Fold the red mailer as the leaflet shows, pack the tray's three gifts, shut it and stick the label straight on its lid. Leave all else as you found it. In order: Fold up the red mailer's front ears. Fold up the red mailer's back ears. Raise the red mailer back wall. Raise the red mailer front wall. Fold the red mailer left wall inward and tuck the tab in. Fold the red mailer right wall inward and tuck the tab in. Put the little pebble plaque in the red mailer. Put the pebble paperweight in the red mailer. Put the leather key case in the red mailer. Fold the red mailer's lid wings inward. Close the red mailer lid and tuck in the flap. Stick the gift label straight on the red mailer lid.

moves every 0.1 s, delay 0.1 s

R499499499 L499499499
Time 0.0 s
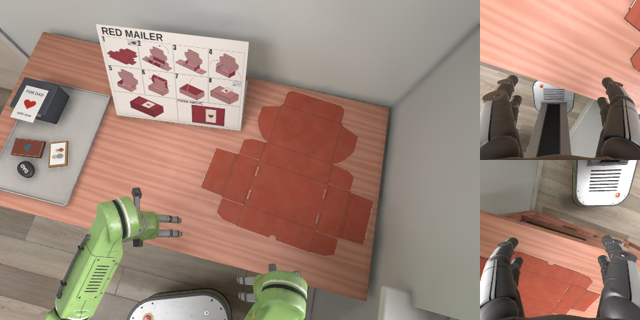C573 R523716234500600500400500490126t518426647i518574647m482574647r482426647e485681173 L443722269500600500600500510126t518574647i518426647m482426647r482574647e407675202

R495499501 L494499498500496500500
R490500504 L485498497500488500500
R483500508e501498498 L475497496500480500500
R478499511e502495498 L466496496500474500500e493502495
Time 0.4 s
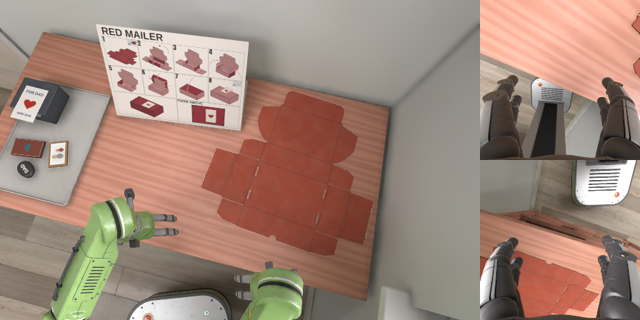C573 R520716236500600500400500490126t518426647i518574647m482574647r482426647e485681173 L439722268500600500598500522126t518574647i518426647m482426647r482574647e406675201

R474499513e503496499 L461495495500470500500e484507489
R470499515 L459496494500468500500e484507488
R468499517 L459496494500468500500
R467500518 L459495495500467501500
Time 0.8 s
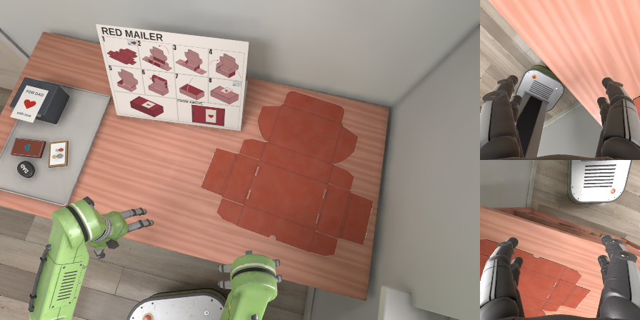C573 R508716242500600500400500490126t518426647i518574647m482574647r482426647e486679173 L422720266501600500578499563126t518574647i518426647m482426647r482574647e399678196

R467500518 L460495495500467501500
R467500518 L460496495499468500500
R468500518 L459496495499468500500
R467501518 L459495495500468501500
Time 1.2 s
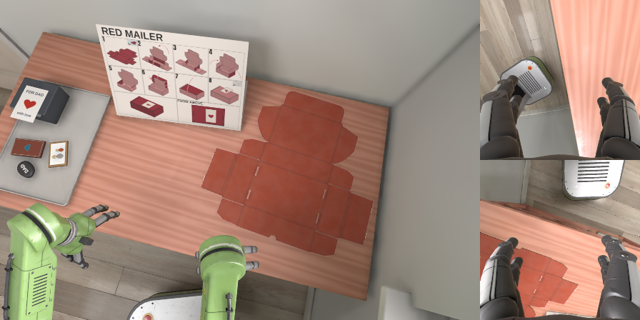C573 R494716250501600499400501490126t518426647i518574647m482574647r482426647e488681178 L405718264501600500539500592126t518574647i518426647m482426647r482574647e394679192

R468501517 L460495494500468501500
R470500516 L460496494500468501500
R473500514 L461496495499469501500
R477501512 L463496495499471500500
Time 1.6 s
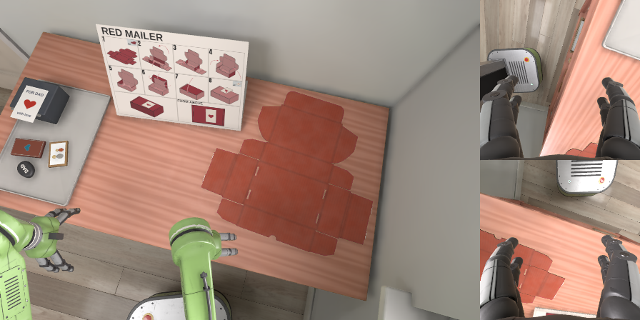C573 R480717258501600500400501490126t518426647i518574647m482574647r482426647e487682186 L387716262500600500491500600126t518574647i518426647m482426647r482574647e390680189

R482500509 L469496496500475500500
R486500507 L477497497500481501500
R492499504 L487498497500489501500
L495499498
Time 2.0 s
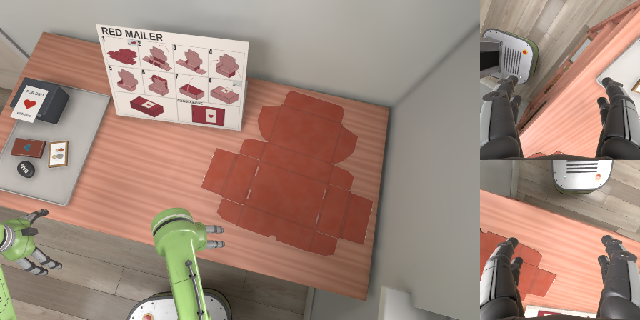C573 R472717262500600500400500490126t518426647i518574647m482574647r482426647e486682191 L375715260501600500458500591126t518574647i518426647m482426647r482574647e387680189

R500499499
hold
hold
hold
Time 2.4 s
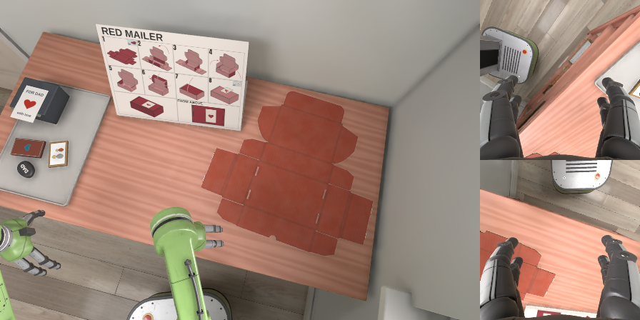C573 R472717262500600500400500490126t518426647i518574647m482574647r482426647e486682192 L374715260500600500457500590126t518574647i518426647m482426647r482574647e386680189

L500499499
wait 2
B501499499
L501499499 B504493491
L501499499 B509482477
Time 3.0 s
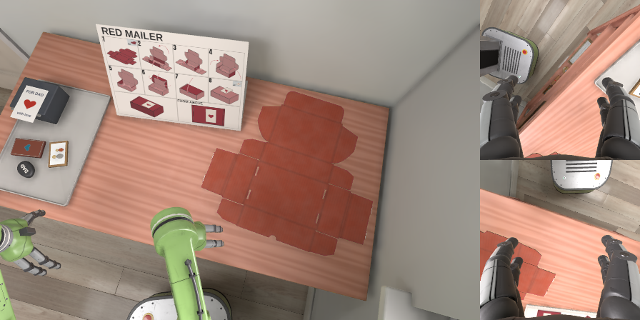C573 R473717262500600500400500490126t518426647i518574647m482574647r482426647e486682192 L375715260500600500457500590126t518574647i518426647m482426647r482574647e386680189

B515469462
B520459449
B523450439
B525445433
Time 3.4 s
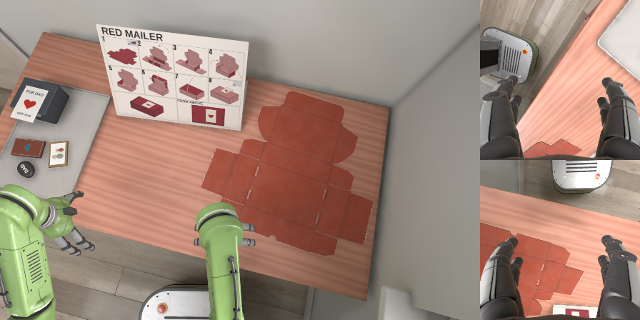C573 R499717265500600500400500503126t518426647i518574647m482574647r482426647e501682194 L402715276500600500469500595126t518574647i518426647m482426647r482574647e402679201

R501499498 B525444431
B524446433
B522450438
B519458447
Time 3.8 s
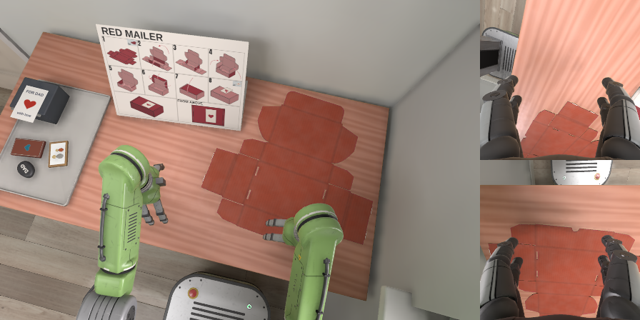C573 R545717263500600500403500523126t518426647i518574647m482574647r482426647e531682192 L452715294500600500489500599126t518574647i518426647m482426647r482574647e435679220

B516467459
B511479473
B505491488
hold
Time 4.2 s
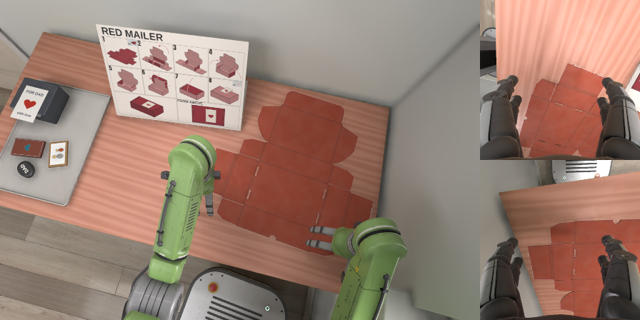C573 R570717258499600500406499534126t518426647i518574647m482574647r482426647e549682189 L481715298499600500500500600126t518574647i518426647m482426647r482574647e458679228

hold
hold
hold
hold
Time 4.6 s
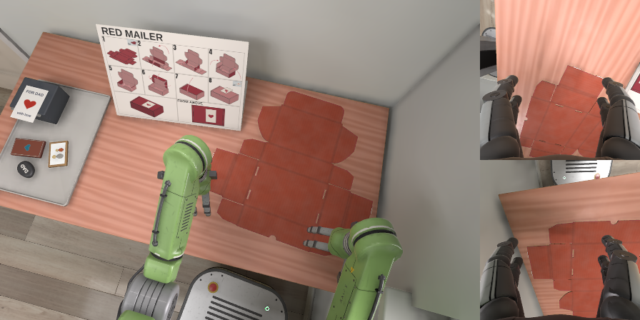C573 R567717258500600500406500534126t518426647i518574647m482574647r482426647e550682189 L478715298500600500500500600126t518574647i518426647m482426647r482574647e459679229

hold
hold
hold
hold
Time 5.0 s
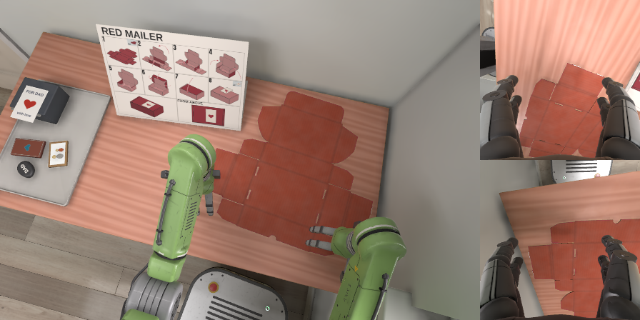C573 R569717258500600500406500534126t518426647i518574647m482574647r482426647e550682189 L479715298500600500500500600126t518574647i518426647m482426647r482574647e459679229

R499501499 L499501499
R500508499e500508501 L500508499e500508501
R501515500e500515501 L501515500e500515501
R501517500e500518501 L500517499e500518501
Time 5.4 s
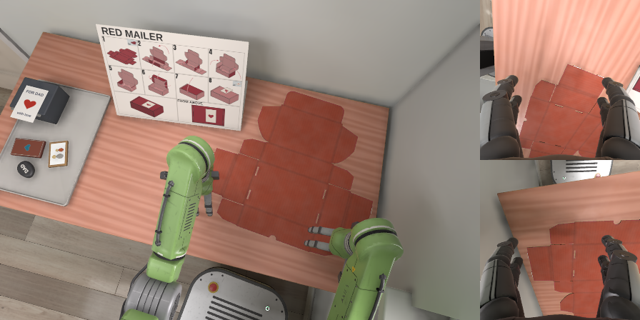C573 R568720258500600500406500534126t518426647i518574647m482574647r482426647e550684189 L479717298500600500500500600126t518574647i518426647m482426647r482574647e459681229

R500512499e500514501 L500512499e500514501
R499505499
R499500499
hold
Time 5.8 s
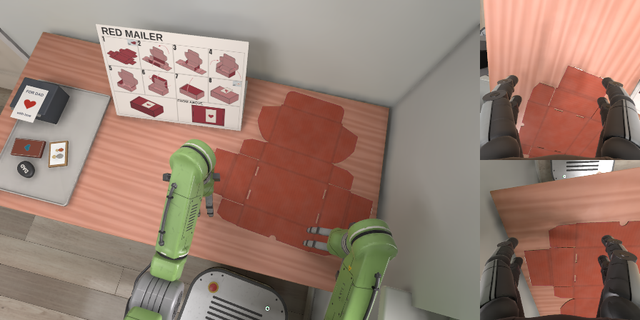C573 R568724258500600500406500534126t518426647i518574647m482574647r482426647e550689189 L479721298500600500500500600126t518574647i518426647m482426647r482574647e459687229

L500500499
hold
hold
hold
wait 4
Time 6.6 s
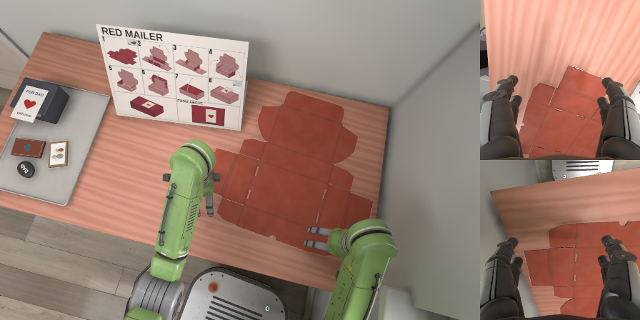C573 R568724258500600500406500534126t518426647i518574647m482574647r482426647e550689189 L479722298500600500500500600126t518574647i518426647m482426647r482574647e459687229

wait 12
R501499499t500503500i500497500m500497500r500503500 L500500499500498500500t500497500i500503500m500503500r500496500
R503499500t500509500i500491500m500491500r500509500 L501500498500495500500t500491500i500509500m500509500r500491500
R504500500t500512500i500488500m500488500r500512500 L502499497500493500500t500488500i500512500m500512500r500488500
R504500500t500510500i500489500m500489500r500511500 L503499497500492500500t500490500i500511500m500511500r500489500e500498498
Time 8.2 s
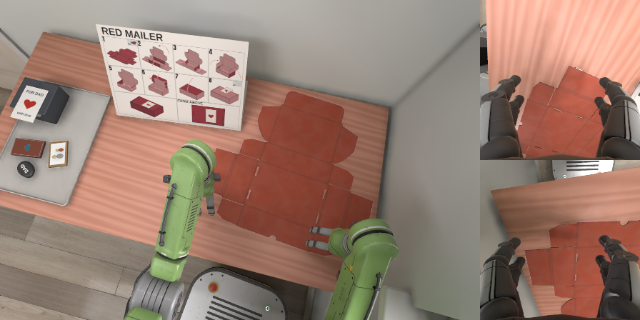C573 R569724258500600500406500534119t518432647i518567647m482567647r482433647e550689189 L479722298500600500495500600119t518568647i518432647m482432647r482567647e459687229

R505500499t500507500i500489500m500489500r500511500 L503499496500490500500t500493500i500511500m500511500r500489500
R506501499500500501500t500505500i500489500m500489500r500511500 L503499496500489500500t500494500i500511500m500511500r500489500
R505502500501500502500t500505500i500489500m500489500r500511500 L504500496500487500500t500495500i500511500m500511500r500489500
R504503500501499502500t500506500i500489500m500489500r500511500 L505499496500486500500t500494500i500511500m500511500r500489500
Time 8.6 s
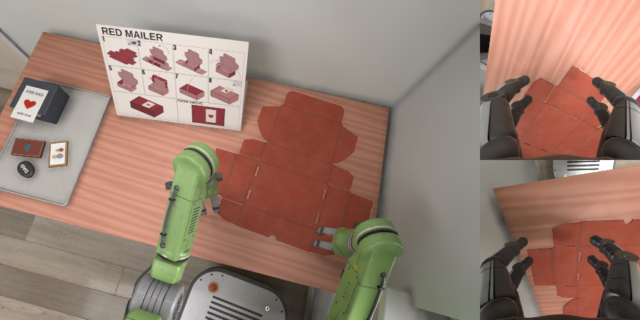C573 R571725259499600500406499534095t518443647i518553647m482553647r482447647e551689190 L481722297500600500479500598095t518557647i518446647m482446647r482553647e459686228

R504505500501500502500t500507499i500489495m500489495r500511495 L504499495500486500500t500493499i500511495m500511495r500489495
R504506500502500503500t500508500i500489491m500489491r500511491 L504500495500486500500t500492500i500511491m500511491r500489491
R504506499502500504500t500509499i500488485m500488485r500512485 L504501495500486499500t500491499i500512485m500512485r500488485
R504507499502500504500t500509496i500489488m500489488r500511488 L504502495500486499500t500491496i500512488m500512488r500489488
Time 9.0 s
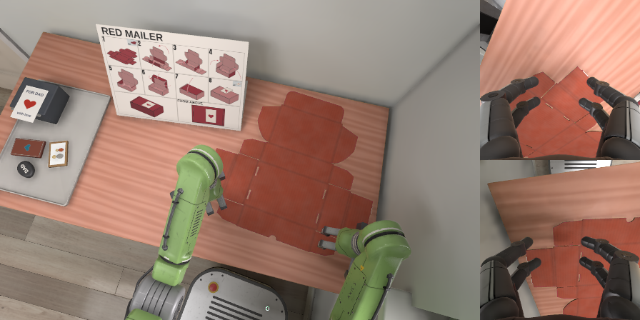C573 R573727259494600502406494533071t518451647i518538641m482538641r482462641e551691190 L483722295500600500459500591071t518548647i518461640m482461640r482538640e459687227

R503508500501500503500t500509492i500489493m500489493r500511493 L504502496499486499500t500491492i500511493m500511493r500489493
R503508500501500503500t500509489i500490497m500490497r500510497 L505502496499486499500t500491489i500511498m500511498r500489498
R503508499501500503500t500512488i500494499m500494499r500506499 L505503495499486499500t500488488i500506499m500506499r500494499
R502508499501500502500t500510492i500494500m500494500r500506500 L504504495499486498500t500490492i500506500m500506500r500494500
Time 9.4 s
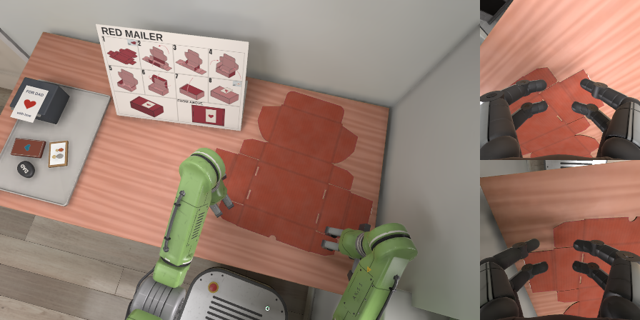C573 R574731259489599504406488533045t518464637i518525631m482525631r482475631e552693190 L485723293501600499440502580044t518536637i518475631m482475631r482525631e460688226

R501508499501500502500t500508496i500496500m500496500r500504500 L503504496498486498500t500492496
R502507499t500506499 L503505496498486498500t500494499i500503500m500503500r500497500
R501507499t500505500 L504506495498486498500t500495500
R500507499t500504500 L504507495498486497500
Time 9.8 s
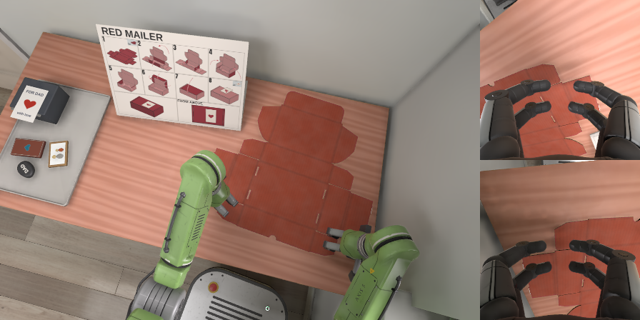C573 R575734259487599505407486533030t518475631i518521631m482521631r482479631e553694189 L487725292505600497425505566029t518525631i518479631m482479631r482521631e459690226

R500506499t500504498i500496498m500496498r500504498 L504507496498486497500t500496499i500504498m500504498r500496498
R500505499t500502500i500499500m500499500r500501500 L504507496498486498500t500498500i500500499m500500499r500500499
R501504499t500501499i500498499m500498499r500502499 L504506495498487498500t500499499i500502499m500502499r500498499
R501504499t500501501i500502501m500502501r500498501 L503507495499487497500t500499500i500498501m500498501r500502501
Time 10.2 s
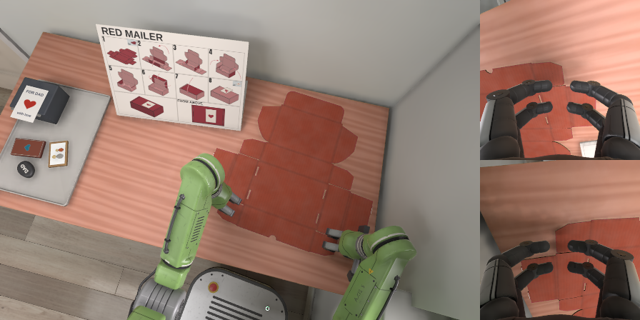C573 R575737259487599504407486533024t518479630i518519630m482519630r482481630e552695189 L489729290509600496413510548024t518521631i518481630m482481630r482519630e459693225

R500505499 L502511496499489497500
R499504499 L501515498499491498500
R500503499 L500516499499495499500
R500502499 L499515499
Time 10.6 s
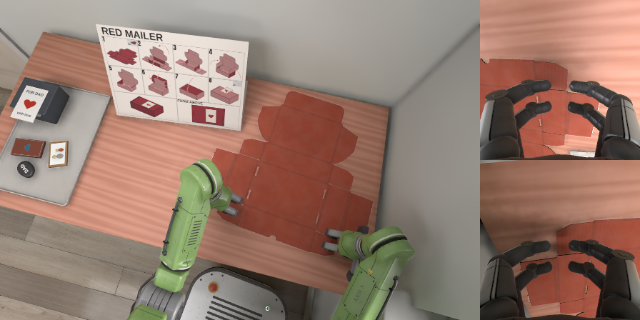C573 R576739259487599505407486533025t518480631i518520631m482520631r482480631e552696189 L490734289513599495407514534024t518520630i518480631m482480631r482520631e458697223

R500502499 L499512499500499500500
R500502499 L498510499
L498507500
R500501499 L499505500
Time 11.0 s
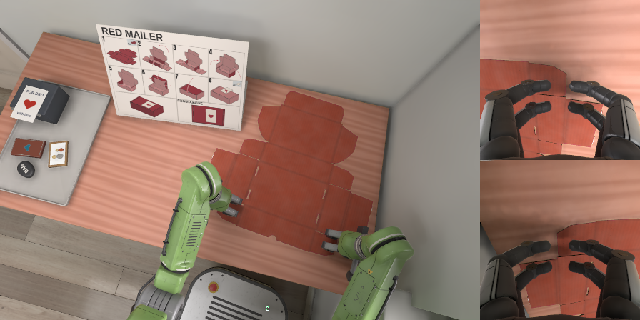C573 R576740259487599504407486533025t518480631i518520631m482520631r482480631e552696188 L490740289513599495406514532024t518520630i518480631m482480631r482520631e458698222

hold
hold
hold
R498506499499500496500 L498507498
R497513498497500492500 L498514498500501500500
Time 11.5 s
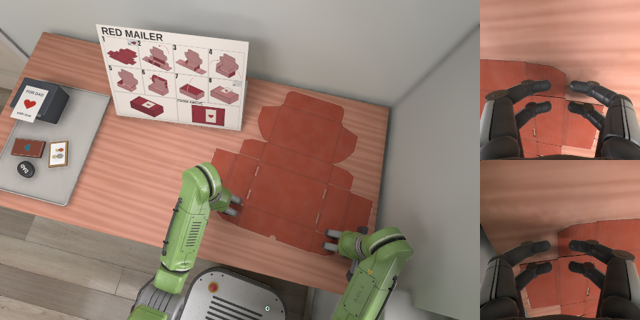C573 R576741259487599504407486533025t518480631i518520631m482520631r482480631e552696188 L490740289513599495406514533024t518520630i518480631m482480631r482520631e457698221

R497514498497500491500 L498514498
R498511498498500492500 L498510499
R499509498 L499509499
R499508499 L500507499
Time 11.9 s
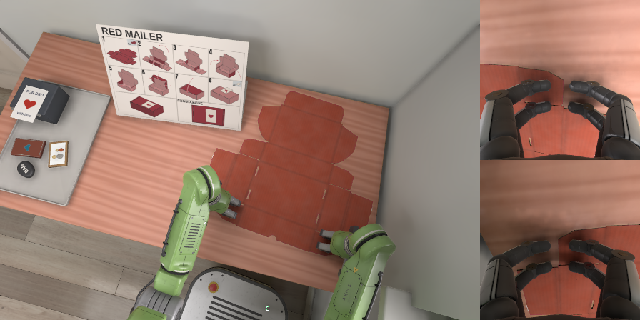C573 R575746258499600501406499533025t518480631i518520631m482520631r482480631e550697187 L489746289513599495407514533024t518520630i518480631m482480631r482520631e457699220

hold
R500504499499500500500 Lt500501501
hold
Ri500502502m500502502 Lt500502502
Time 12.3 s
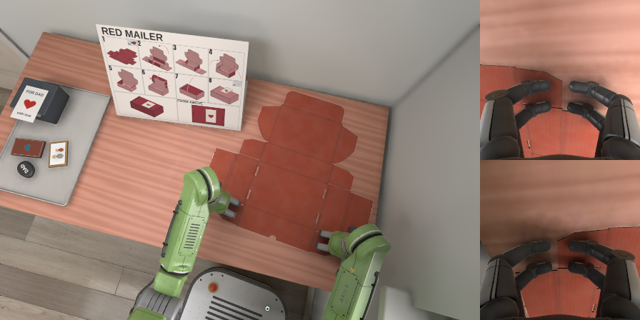C573 R575747258499600501406499533023t518480631i518519629m482519629r482480631e550697187 L489747289513599496407513533024t518519629i518480631m482480631r482519629e457699220

R501504499499500499500i500502503 Lr500502502
R501506499499500497500i500503503m500503503 L503502497
R501508499498500495500 L506502496t500502503
R501508499498500496500i500503504 L507502496r500502502
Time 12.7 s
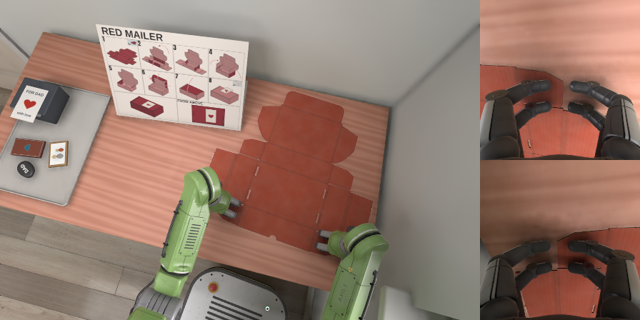C573 R575747259502600500406502533023t518480631i518519629m482519629r482480631e550697187 L489747289513599496407513533025t518521630i518480631m482480631r482520630e457699220

Ri500504505m500504504 L508502497
L507503497
Ri500505506m500505505 L506503497r500500501
Ri500506506
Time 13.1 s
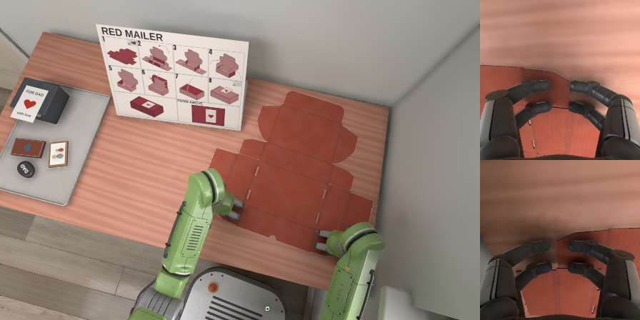C573 R575747259504600500406504533023t518480631i518519628m482518629r482480631e550697187 L492747288513599496407513533025t518521631i518480631m482480631r482522631e457699220

Rm500506506 L503501498t500500501
Ri500506507 L503498499
Ri500507507m500507506 L503493499499500499500t500499500r500498500
L504486498500500498500t500498499
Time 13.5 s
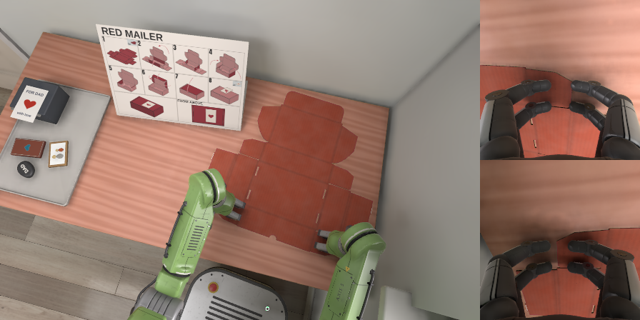C573 R575747259504600500406504533023t518480631i518519629m482518630r482480631e550697187 L492746287513599495407514533027t518523632i518480631m482480631r482523632e457699220

Ri500508507m500508506 L507482497500500498500t500497499r500497499
L513479495499500498500t500496498
Ri500509507 L519477494498500498500r500496498
Rm500509506 L525481492498500497500t500494497r500494497
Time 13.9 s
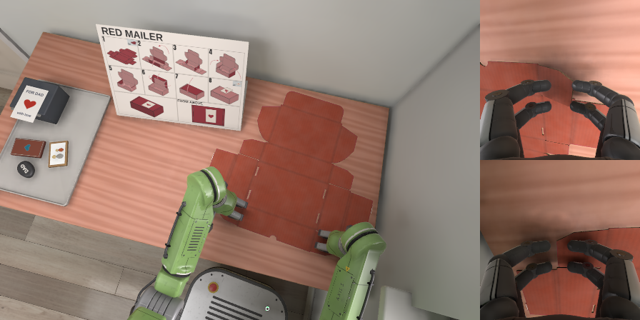C573 R575747259504600500406504533022t518480631i518518630m482518630r482480631e550697187 L495738286515599496407516533028t518524632i518480631m482480631r482524632e458698221

Ri500511507 L529487489
Ri500512507m500511506 L532496487498501497500t500496499i500503499m500503499
Ri500513507 L533506487497501497500t500497501i500506498m500506498r500495500
R499510498m500512505 L532515487i500507497m500507497r500498502
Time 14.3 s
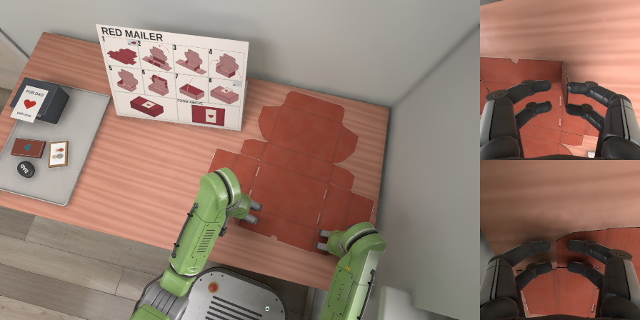C573 R576747259504600500406504533022t518480631i518518630m482518630r482480631e550697187 L506731283519598495408519533019t518516625i518481630m482481630r482515625e460697223

Ri500513507m500512505 L529522488t500503505i500506497m500506497r500500504
L527516491t500504503i500495502m500495502r500507505
Ri500513507 L522513492r500508504
Rm500512505 L513514495r500508503
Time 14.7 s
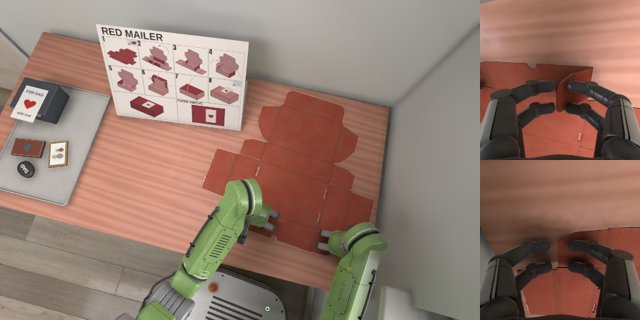C573 R576747259504600500406504533023t518480631i518519630m482520630r482480631e550697187 L518738278519598493408520533019t518519630i518484629m482484629r482517629e463698223

L505515498r500505502
Ri500514507 L500514501i500499500m500499500
L496511503
L489506504500500499500
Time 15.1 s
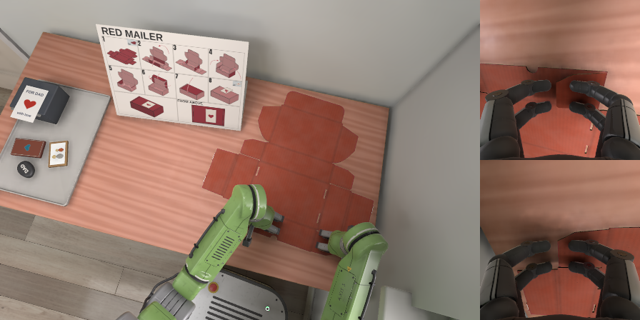C573 R576747259504600500406504533024t518480631i518520630m482520630r482480631e550697187 L520744277519598493408521533025t518521631i518480631m482480631r482522631e463698222

L485504506500500498500r500501501
Ri500514507 L487507505
L492510503
Ri500515507 L496510501499500500500
